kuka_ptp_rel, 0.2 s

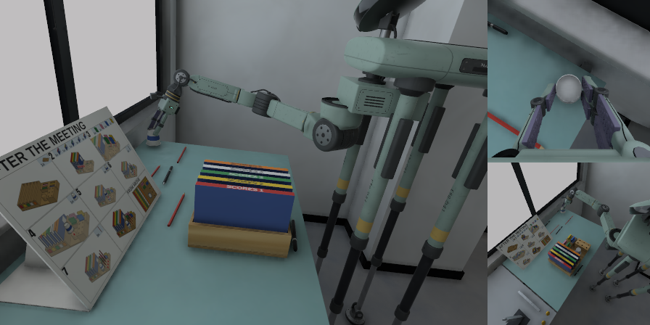R joints 55 90 -77 60 -83 76 -29, 914 -221 854, 40 25 -88, 55 -84 0, 42. Torso joints 580. Base. Camera 491 919 1269, 2 -91 -41, -99 -7 10

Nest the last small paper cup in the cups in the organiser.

PTP_REL {A1 2.94, A2 0.18, A3 1.21, A4 6.56, A5 1.67, A6 2.22, A7 -5.17}
GRIP(41.9)
